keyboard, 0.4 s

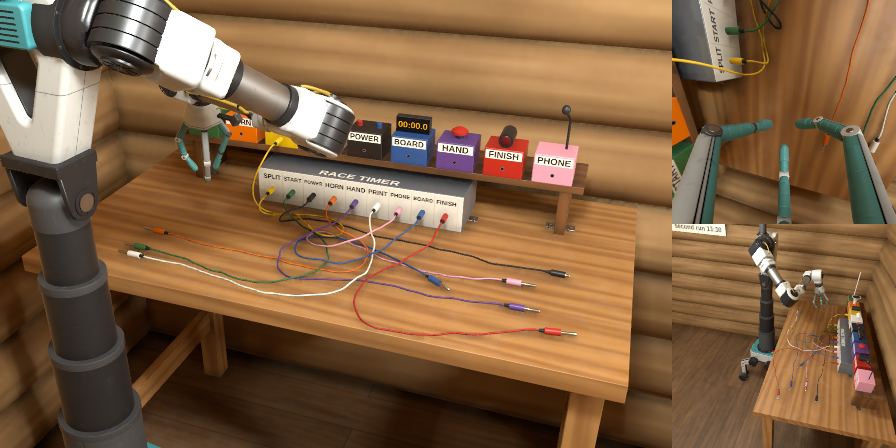R -313 713 1609, -8 95 29, -73 14 -66, 40, tips 0 -27 199, 23 13 200, -23 13 199. Base. Camera 856, 0 47 88, 100 1 0

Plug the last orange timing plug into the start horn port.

> a51 f40 s27 k3 q16 l1
